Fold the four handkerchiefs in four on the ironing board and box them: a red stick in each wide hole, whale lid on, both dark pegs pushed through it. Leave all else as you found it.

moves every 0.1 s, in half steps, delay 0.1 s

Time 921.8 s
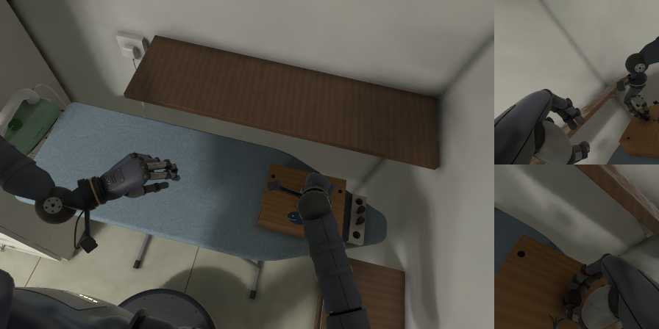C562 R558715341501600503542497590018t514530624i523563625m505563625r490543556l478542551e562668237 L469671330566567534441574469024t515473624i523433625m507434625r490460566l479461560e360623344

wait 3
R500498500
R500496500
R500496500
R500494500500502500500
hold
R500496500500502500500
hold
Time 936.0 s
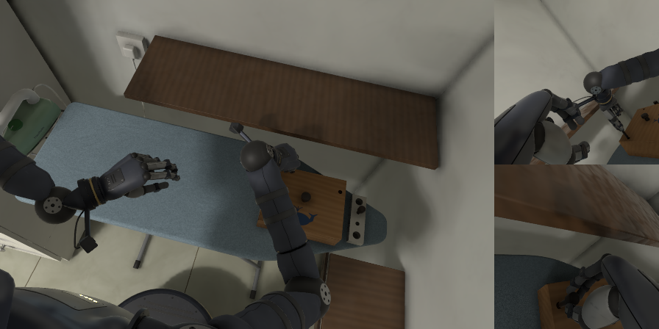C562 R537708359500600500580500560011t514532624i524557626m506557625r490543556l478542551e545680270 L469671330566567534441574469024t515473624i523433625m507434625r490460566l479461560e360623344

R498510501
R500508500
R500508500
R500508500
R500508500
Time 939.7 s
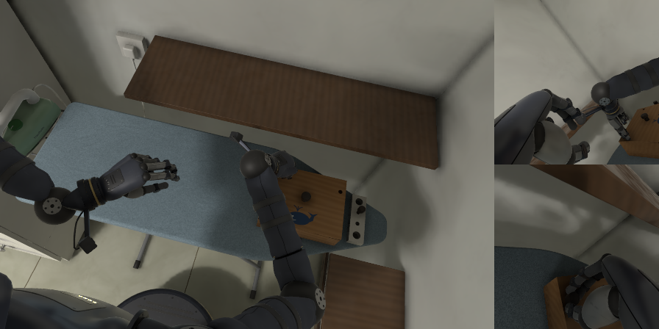C562 R537717359500600501580500560009t514533624i525556625m505557625r490543556l478542550e543682268 L469671330566567534441574469024t515473624i523433625m507434625r490460566l479461560e360623344

hold
hold
R499516498
hold
hold
R502506499
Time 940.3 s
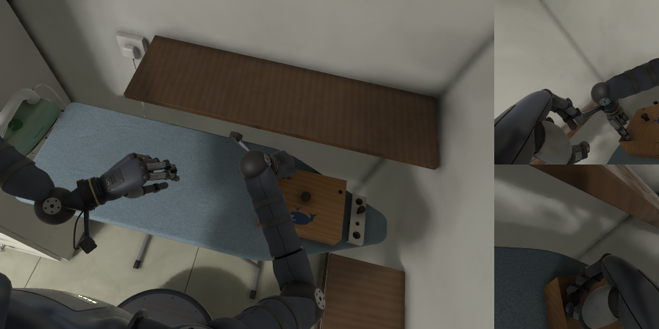C562 R537717359500600501580499560010t513533624i523557625m504557625r490543556l478542550e543682268 L469671329566567534441574469024t515473624i523433625m507434625r490460566l479461560e360623344

R501510497
R501508497 L501500502
R501506497
R501504497
R499502498
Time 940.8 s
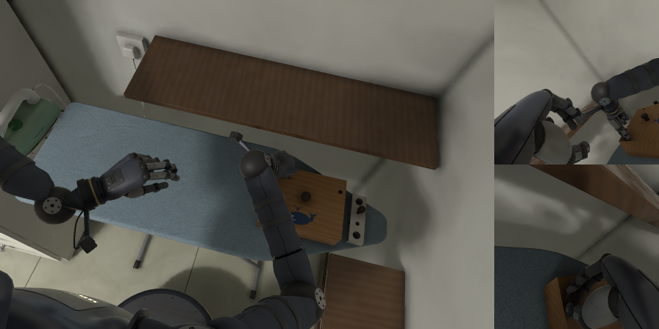C562 R537717359500600501580500560010t513533624i523557626m504557625r490543556l478542550e543682268 L469671330566567534441574469024t515473624i523433625m507434625r490460566l479461560e360623344

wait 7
R502500499
R502498499
Rt505524491i498484493m501488494
R500496500t505519494i498486495m501490496
R500494500
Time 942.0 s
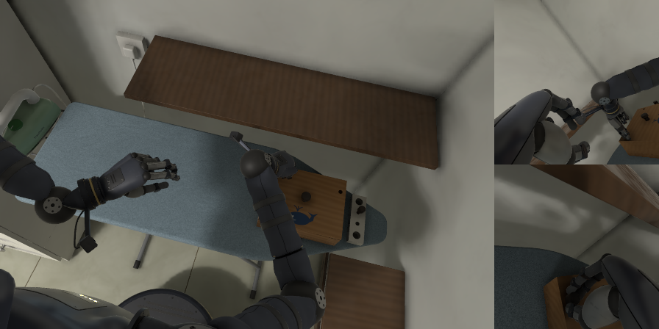C562 R537717359500600500580500560010t514532624i525557625m505558625r490543556l478542550e543682268 L469671330566567534440574469024t515473624i523433625m507434625r490460566l479461560e360623344

Ri496486494m500491495
hold
hold
hold
hold
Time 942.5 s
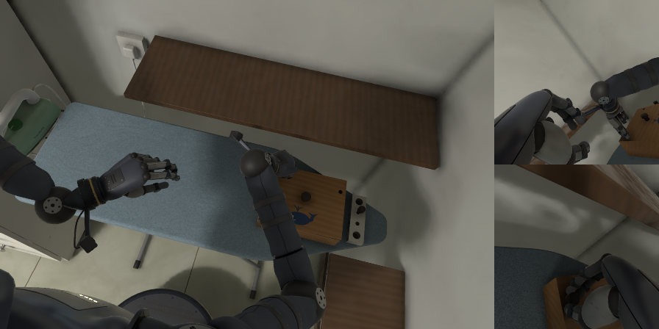C562 R537717359500600500580500560010t514531625i524556625m506557625r490543556l478542550e543682268 L469671330566567534441574469024t515473624i523433625m507434625r490460566l479461560e360623344

R499498498
hold
hold
hold
R500504500
R500512500
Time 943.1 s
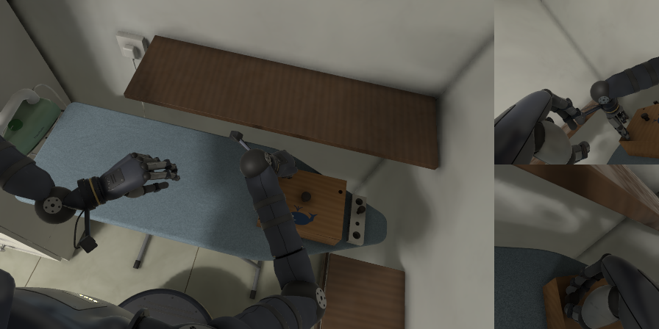C562 R537717359500600500580500560010t514531625i524556625m506557625r490543556l478542550e543682268 L469671330566567534441574469024t515473624i523433625m507434625r490460566l479461560e360623344

R498516501t503521493m500492497
R498518501
R499524498t504523492i497486494m500491496
R499528498t505526490i497484493m500489494
R500530500t504529488i497486494m500487493
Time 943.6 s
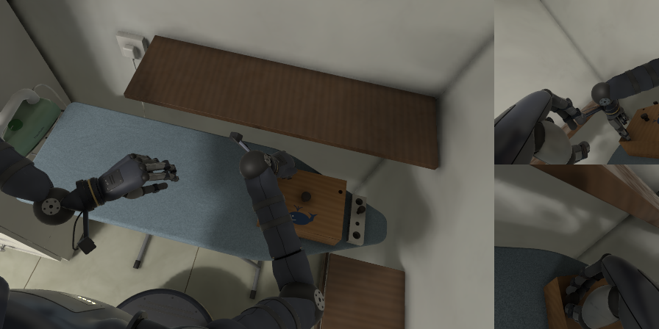C562 R537717359500600501580499560010t514532624i525556625m506558625r490543556l478542550e542683268 L469671329566567534441574469024t515473624i523433625m507434625r490460566l479461560e360623344

R500532500
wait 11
R500532500
hold
hold
hold
hold
hold
hold
hold
hold
R500528500
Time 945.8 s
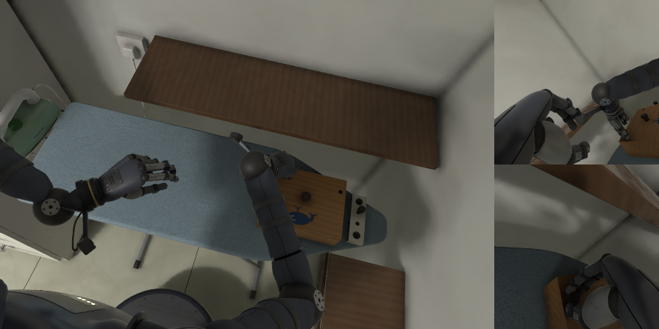C562 R537717359500600502580499560010t514532624i525556625m506558625r490543556l478542550e542683268 L469671329566567534441574469024t515473624i523433625m507434625r490460566l479461560e360623344

R500520500
R500514500
R500512500
R499508498
hold
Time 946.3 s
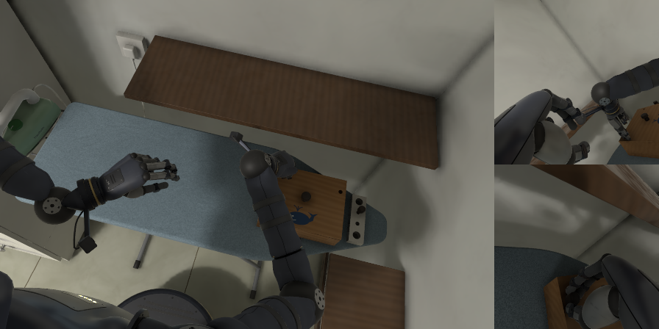C562 R537717359500600501580500560010t513533624i525556625m506558625r490543556l478542550e542683268 L469671330566567534441574469024t515473624i523433625m507434625r490460566l479461560e360623344

R500506500
hold
hold
R499504498
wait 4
Rt503515496i498493498m499493497
Rt501500500i500499500m500499500
Rt500498500i500502500m500502500
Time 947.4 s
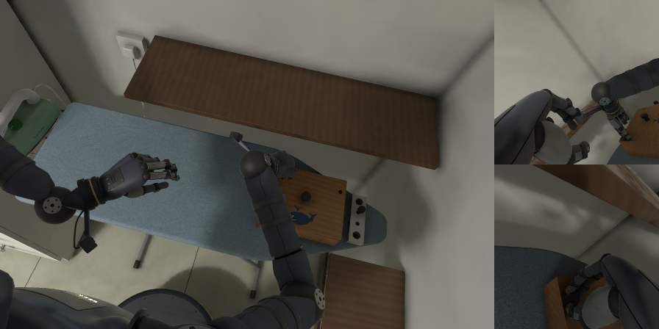C562 R537717359500600501580500560010t513532624i525556625m506558625r490543556l478542550e542683268 L469671330566567534441574469024t515473624i523433625m507434625r490460566l479461560e360623344

R500506500t500498500i500503500m501503500
Rt500497500i500504500m500504500
Rt501493500i501511500m500508500r500499502l500499501
Rt502487500i501516500m500513500r500496504l501498505
Rt503486500i500517499m500514499r500499505l500499504
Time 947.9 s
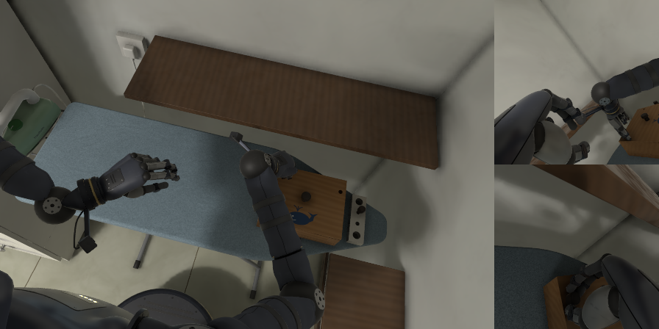C562 R537717359500600500580500560021t513528624i525563625m506565625r490542557l478541551e542683268 L469671330566567534441574469024t515473624i523433625m507434625r490460566l479461560e360623344

Rt502489500i498513499m500511499r500499503l501498504
Rt501496500i497509499r500501505l501499504
Rt500502500i497504500l501499504
Rt500505500m500501501l500501503
Rt500505500i499499501m500499501r500500502l500500502
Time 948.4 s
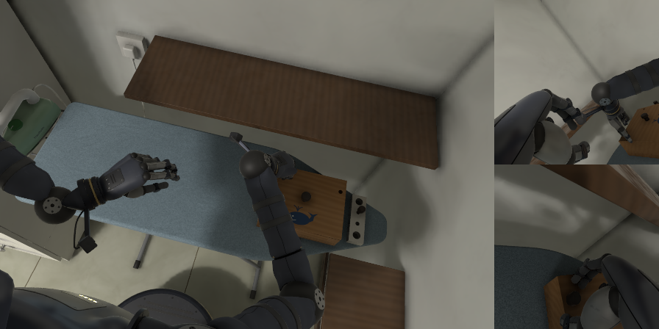C562 R537718359500600500580500560046t515517624i522579624m506577624r490541564l479539558e542683267 L469671330566567534441574469024t515473624i523433625m507434625r490460566l479461560e360623344

Ri500498501m500498501
R500500500t500499500i501500501m500500501r500499502
R500498500i502497501m500497501
Ri501496500m500496500
Ri501495500m500496500
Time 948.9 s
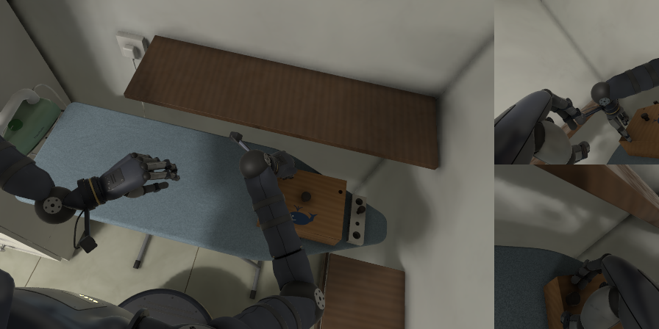C562 R537717359500600500580500560042t516518624i524576626m506575625r490540566l479539560e542683268 L469671330566567534440574469024t515473624i523433625m507434625r490460566l479461560e360623344

Rt500505500i500498500
Rt501517497i499493499m500494498r500500497l500501498
Rt502527493i499488497m499489496l501500497
R500494500t501521495i499489498r500500497l501501497
R499484498t501517495i499490498m500490498r500500497l501501497
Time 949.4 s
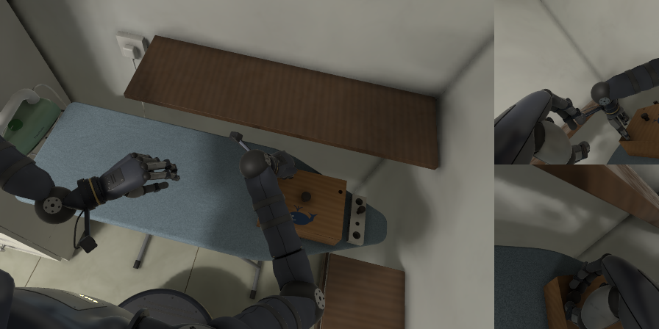C562 R537717359500600500580500560012t517537621i523564623m506565622r490540563l479539557e542683268 L469671330566567534441574469024t515473624i523433625m507434625r490460566l479461560e360623344

R502474499m500491498r500500497
R503466497t501515495i499491498m500488497r500500497l500500498
R509464495t501516494i499490498m500488496r500500497l500500498
R515468490t501518493i499490497m500488496l500500498
R522476485t500519492i499490497m500487495r500501497l500501498
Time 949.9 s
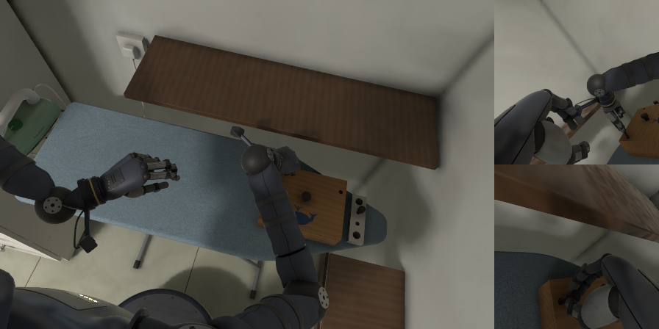C562 R538709358500600500580500560010t517537622i523562624m506563624r490540559l479540553e545680268 L469671330566567534441574469024t515473624i523433625m507434625r490460566l479461560e360623344

R527482481t500520492i499490497l500501498
R526486484
R519492487r499501499l500501499
R512496491
hold
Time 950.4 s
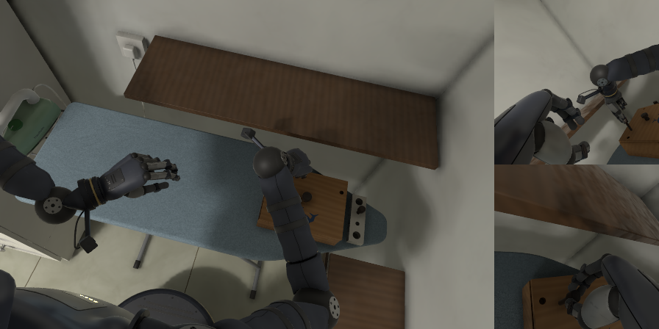C562 R544706354500600500580500560010t517537622i523562624m506563624r490542557l478542551e549679264 L469671330566567534440574469024t515473624i523433625m507434625r490460566l479461560e360623344

R500500500r500501499
hold
hold
R494502502499500498500
R488502507500500496500
R481504511504500492500
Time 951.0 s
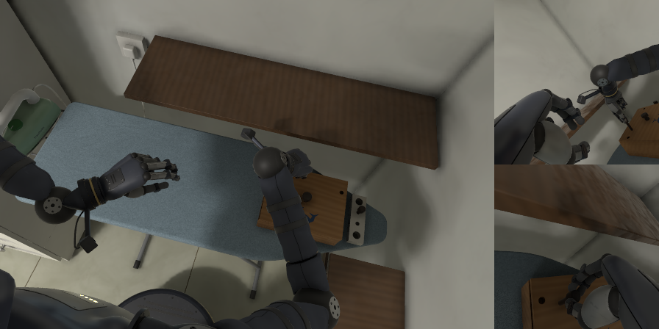C562 R543706355501600500580499561010t517537622i523562624m506563624r490542556l478542551e548679265 L469671330566567534440574469024t515473624i523433625m507434625r490460566l479461560e360623344

R477504513505500490500
R474504512503500490500
R474504512503500490500
R480504510504500492500
R488502507
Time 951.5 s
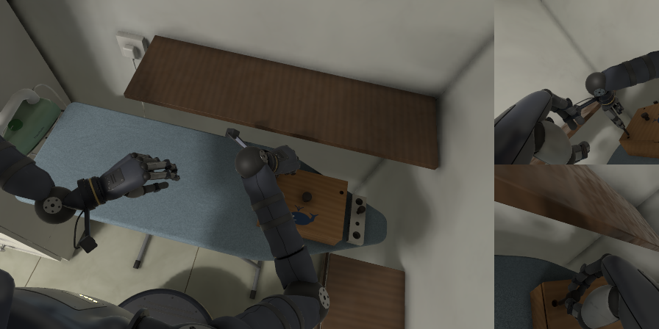C562 R537707358510599504579490560010t517537622i523562624m506563624r490542556l478542551e544681268 L469671330566567534441574469024t515473624i523433625m507434625r490460566l479461560e360623344

R495500504501500497500
hold
hold
R499500498
R499504498
R499506496
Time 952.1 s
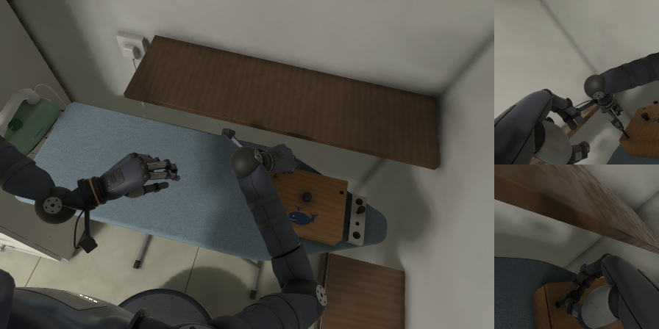C562 R537707358511599504579489560010t517537622i523562624m506563624r490542556l478542551e543681269 L469671330566567534441574469024t515473624i523433625m507434625r490460566l479461560e360623344

R499506498
R500506500
R500506500
R498506501e504496499
R498506501
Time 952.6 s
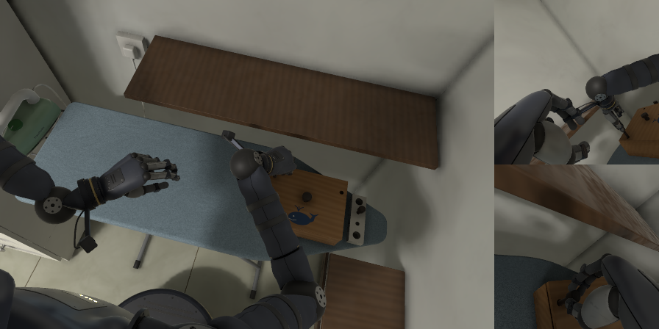C562 R536709358511599504579489560010t517537622i523562624m506563624r490542556l478542551e543682268 L469671330566567534441574469024t515473624i523433625m507434625r490460566l479461560e360623344

R500504500
hold
R497500499
R496500500
R496502500
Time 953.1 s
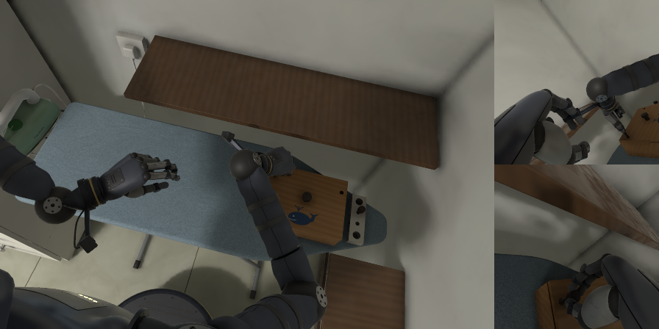C562 R536710358511599504579489560010t517537622i523562624m506563624r490542556l478542551e543682268 L469671330566567534441574469024t515473624i523433625m507434625r490460566l479461560e360623344

R498502501
R498504501
R498506501
R500506500
R500506500
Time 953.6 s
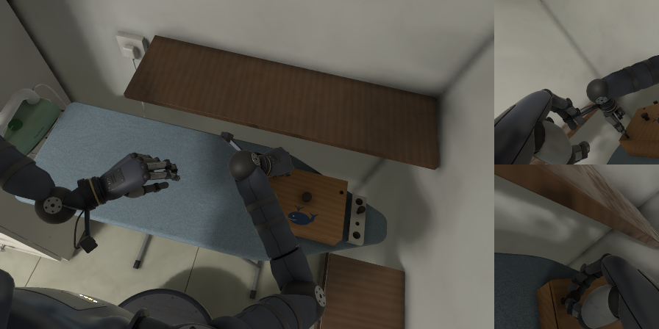C562 R536711358511599504579489560010t517537622i523562624m506563624r490542556l478542551e543682268 L469671330566567534440574469024t515473624i523433625m507434625r490460566l479461560e360623344

R499508498
R499510498
R500510500
R500510500
R500508500
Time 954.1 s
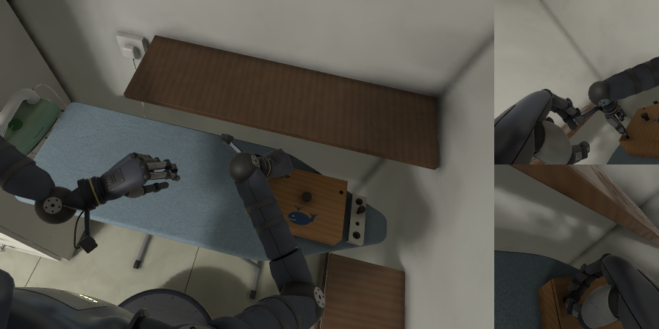C562 R536713358511599504579489560010t517537622i523562624m506563624r490542556l478542551e542683268 L469671330566567534440574469024t515473624i523433625m507434625r490460566l479461560e360623344

Ri499492497m499486494
hold
hold
R497502499
R497506499
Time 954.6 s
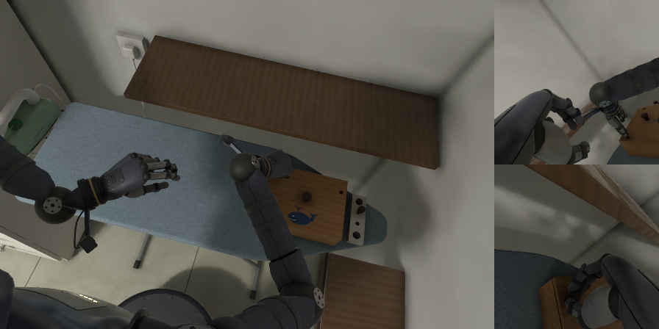C562 R536714358511599504579489560009t517537622i524561624m505563624r490542556l478542551e542683267 L469671330566567534441574469024t515473624i523433625m507434625r490460566l479461560e360623344

R498510501
R498510501
R497508499
R497506499
R500506500
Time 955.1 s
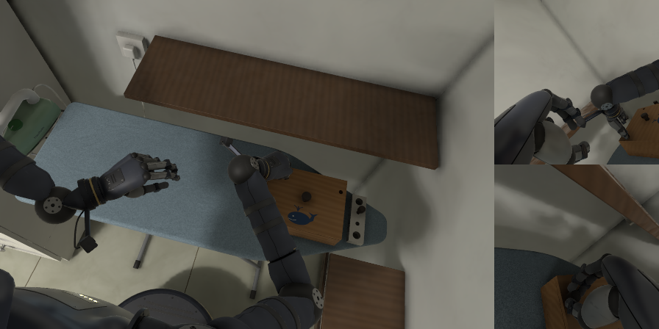C562 R535716358511599504579488560009t517538622i524561624m505563624r490542556l478542551e542683267 L469671330566567534440574469024t515473624i523433625m507434625r490460566l479461560e360623344

R500506500
R500506500
hold
R499504498
hold
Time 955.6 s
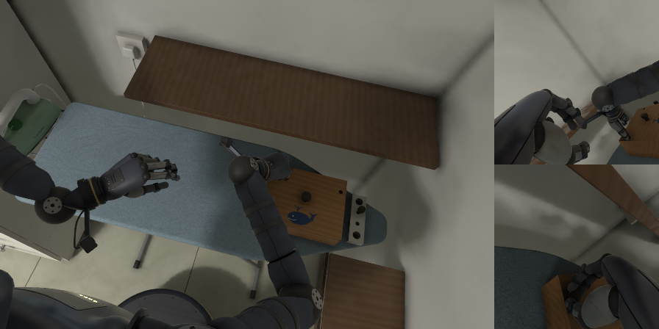C562 R535717358511599504579488560009t517538622i524561624m505563624r490542556l478542551e541684267 L469671330566567534441574469024t515473624i523433625m507434625r490460566l479461560e360623344

R499506498
hold
R499508498
hold
hold
